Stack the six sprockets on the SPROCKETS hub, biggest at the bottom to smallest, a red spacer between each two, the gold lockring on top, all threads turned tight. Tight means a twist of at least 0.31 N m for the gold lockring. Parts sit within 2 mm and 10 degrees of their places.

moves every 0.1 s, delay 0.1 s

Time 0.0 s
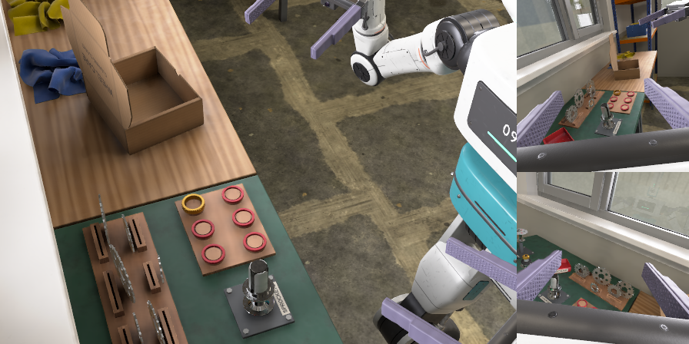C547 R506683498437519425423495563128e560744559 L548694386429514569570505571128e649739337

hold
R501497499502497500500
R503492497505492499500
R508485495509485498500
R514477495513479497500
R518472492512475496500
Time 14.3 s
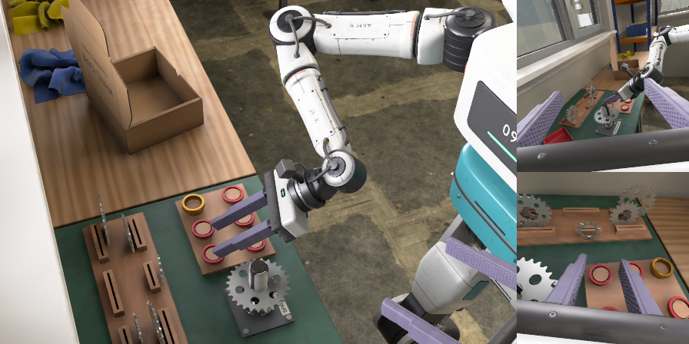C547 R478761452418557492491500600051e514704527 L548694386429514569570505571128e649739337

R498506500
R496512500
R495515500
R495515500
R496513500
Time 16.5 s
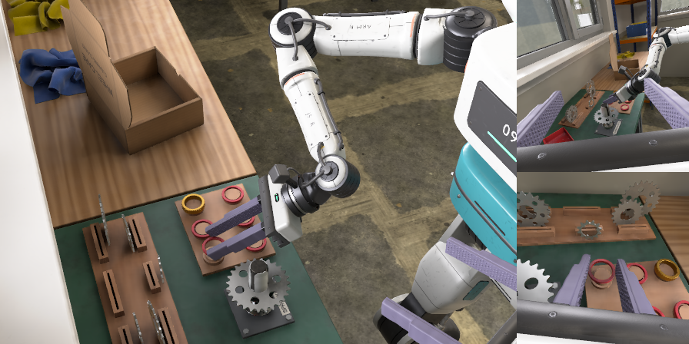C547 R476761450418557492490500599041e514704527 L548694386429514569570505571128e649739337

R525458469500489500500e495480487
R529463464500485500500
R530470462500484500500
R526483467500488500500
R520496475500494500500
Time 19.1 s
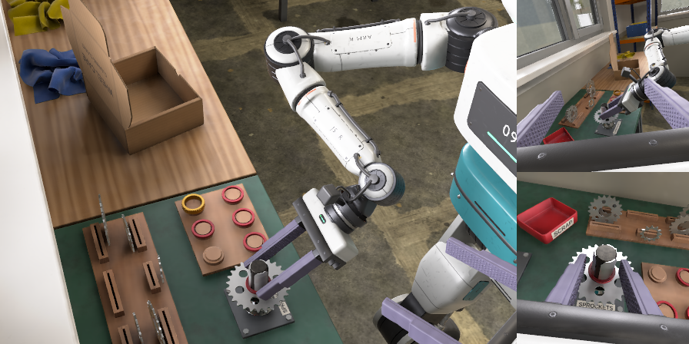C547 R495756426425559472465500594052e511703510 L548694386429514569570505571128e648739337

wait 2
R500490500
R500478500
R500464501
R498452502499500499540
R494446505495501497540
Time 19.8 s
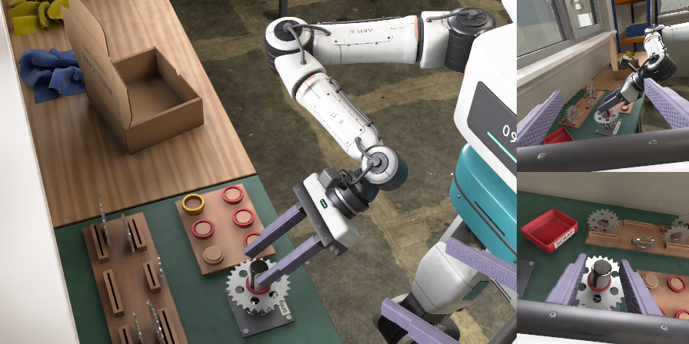C547 R495741426425560471465501594052e511695511 L548694386429514569570505571128e648739337

R487446510492501496540e503475530
R479457516490501496540e506483543
R471471522489502496540e510494550
R462489528488502495520e516506556
R456503533487502494500e522513558
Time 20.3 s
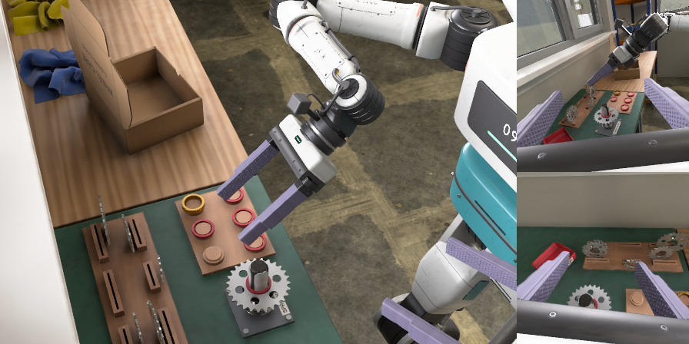C547 R482722436429560462469522593106e516689535 L548694386429514569570505571128e649739337

R455515534487502494500e526516556
R456523533487502495500e527514547
R458528531487502495500
R459531530488501495500
R460535528492501497500
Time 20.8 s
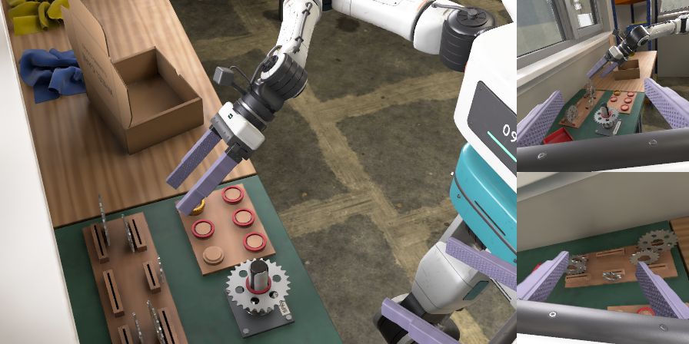C547 R461733452434557452475544586106e527695555 L548694386429514569570505571128e649739337

R461536527496501499500
R464536524498500499500
R467534521
R475525514
R484516507
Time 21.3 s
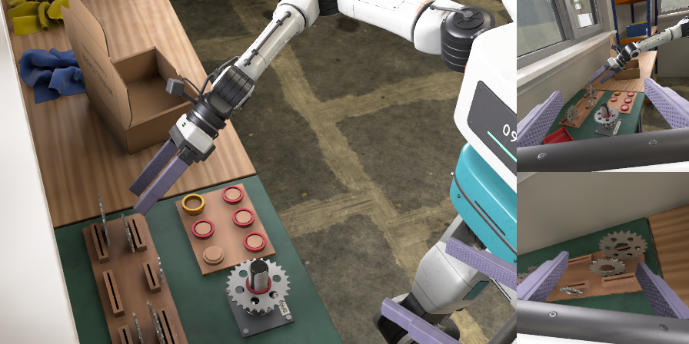C547 R440753466435556448477550583106e530701558 L548694386429514569570505571128e649739337

R493508503
hold
hold
hold
hold
R492506498
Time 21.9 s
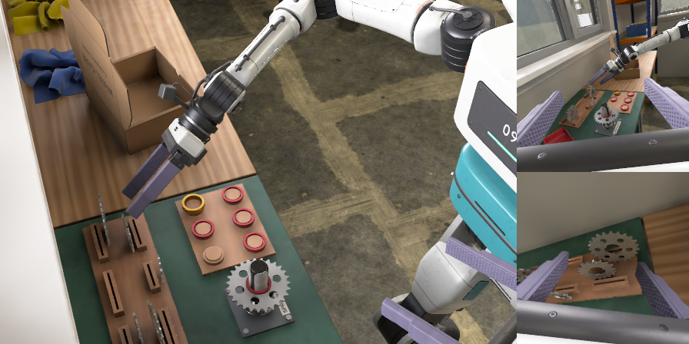C547 R438755467435556448477550583106e529701558 L548694386429514569570505571128e649739337

R484512496
R481515494
R482515495
R484513496
R487510497
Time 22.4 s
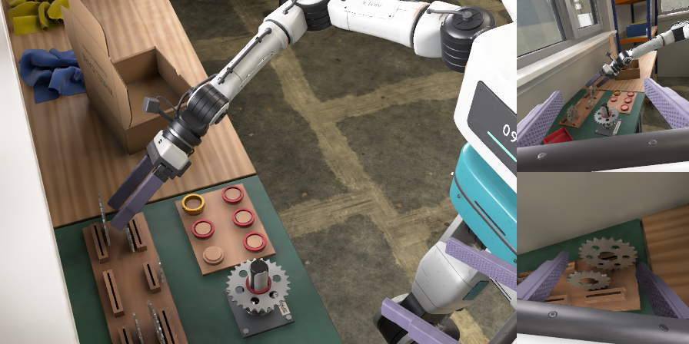C547 R429762464435556448477550583106e524704550 L548694386429514569570505571128e649739337

R492505498
hold
R500500500
R500500500500500500483
hold
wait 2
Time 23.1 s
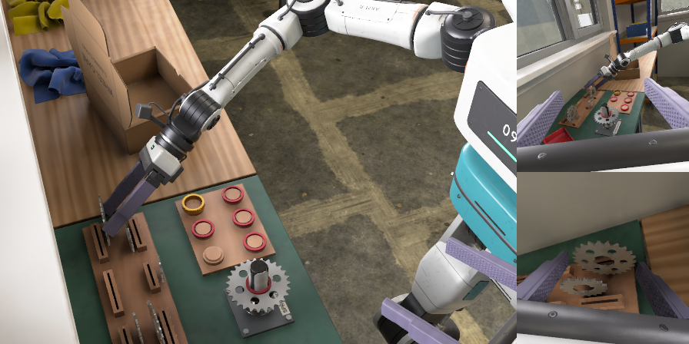C547 R427763464435556448477550583106e523704548 L548694386429514569570505571128e649739337

hold
hold
R501500500500500500493
hold
R500500500500500500504
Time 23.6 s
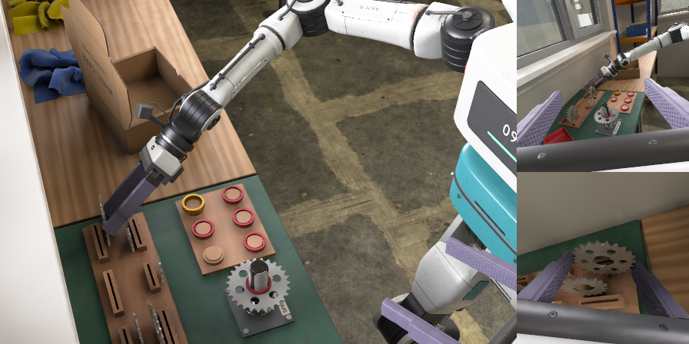C547 R427764464435556448477550583093e523705548 L548694386429514569570505571128e649739337

hold
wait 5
R500491500
R501481500
R504466498501501497500
R508457496502501493500
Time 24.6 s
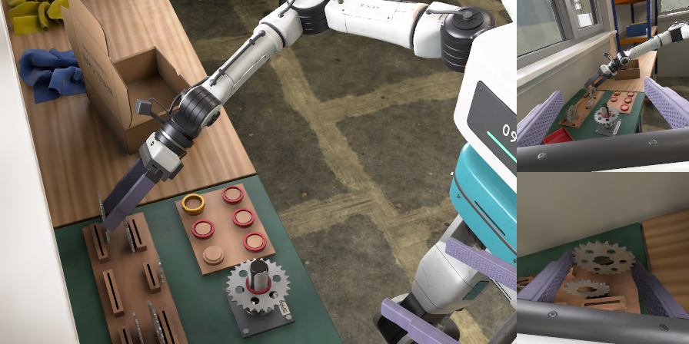C547 R427760464435556448477550583093e523703549 L548694386429514569570505571128e649739337

R518455490503501485500
R530460484504502477500e490472485 Le500500500
R539469479505502472500e486472475
R543478477506502470500
R545486476506503469500
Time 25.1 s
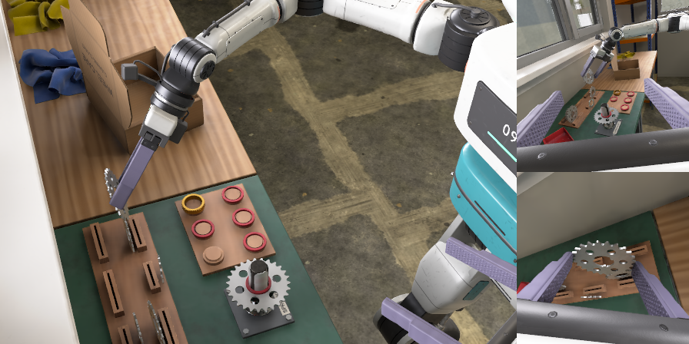C547 R442737456459580455499548587093e518688540 L548694386429514569570505571128e649739337

R547491475506503469500
R547496475505503469500
R547500475505503469500
R546502475506502469500e493497452
R546505476506502469500e494501450
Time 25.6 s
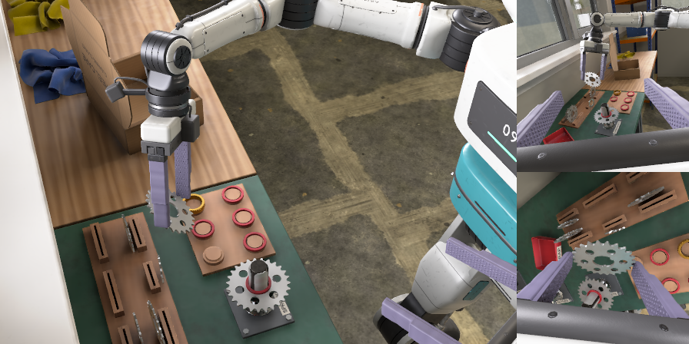C547 R467734443510593465528531591093e512683517 L548694386429514569570505571128e649739337

R545507476506503470500
R545510476505503471500
R544512476504502476500
R541514477503501483500
R531513484502501490500
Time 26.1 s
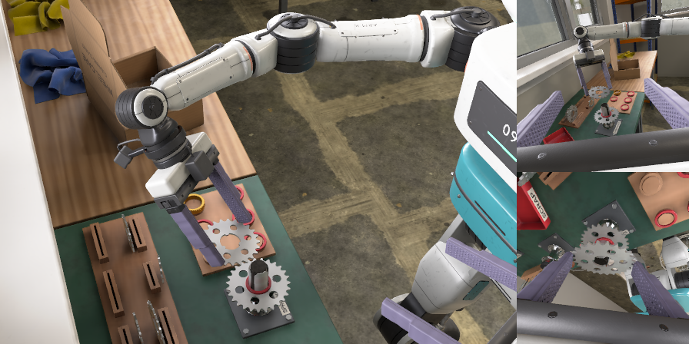C547 R492739429554580472541504591093e512691497 L548694386429514569570505571128e649739337

R518510491
R507506496
R502502499
hold
hold
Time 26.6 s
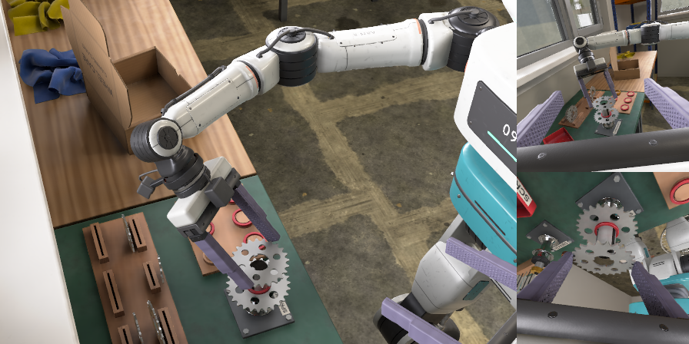C547 R499743426558577473542500591093e511694498 L548694386429514569570505571128e649739337

R499505500
R499510501e500501501
R500514501
R500515500500501500500
R500518500
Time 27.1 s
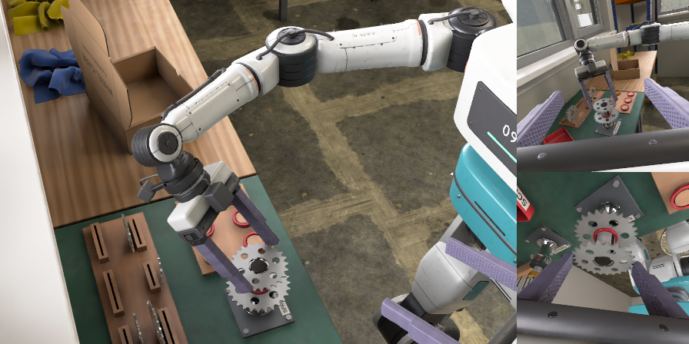C547 R499747426558577473542500591093e511696499 L548694386429514569570505571128e648739337

R500519500
R500518500
R500514500500500500513
R500508500
hold
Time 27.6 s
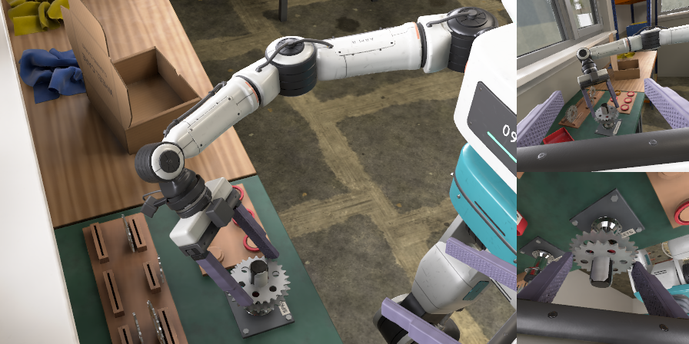C547 R499756426558576472543500590093e512700498 L548694386429514569570505571128e649739337

hold
hold
hold
R500491501500499502500
R498482503500498505500
R495477508499495511500
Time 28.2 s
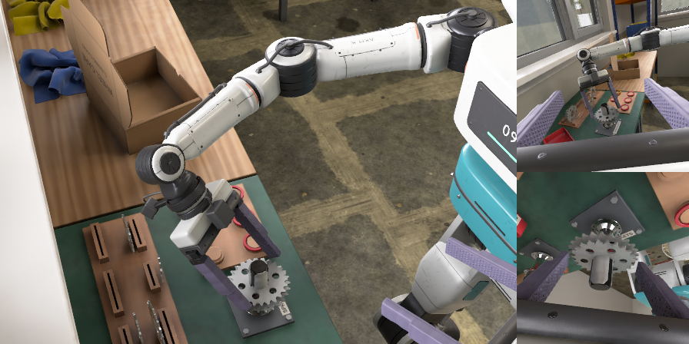C547 R498754426557578473542501591106e511698500 L548694386429514569570505571128e648739337

R492477514498491518500e498475527 Le500499500
R489482519498488524500e500474535
R487489522498487527460e503479540
R485496524497487528460
R485500524497487529460
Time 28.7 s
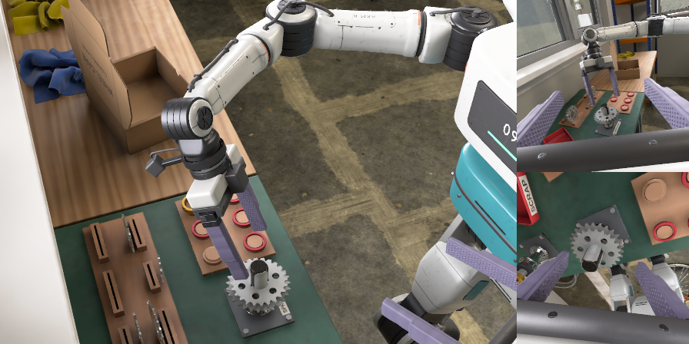C547 R494745434530593478523516596106e511688514 L548694386429514569570505571128e649739337

R485503524498487529500
R485506524498487528466
R486508523498486528500
R486509523497486528500
R486510523497487528500e520507542
